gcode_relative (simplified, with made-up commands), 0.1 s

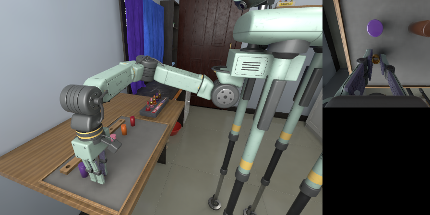R 582 420 36, 0 0 -100, -4 -100 0, 16. Base. Camera 313 681 419, 25 -87 -43, -96 -29 1

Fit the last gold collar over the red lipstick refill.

G91 G1 X1.0 Y-16.6 Z6.9 A0.0 B0.0 C0.0 S10.2
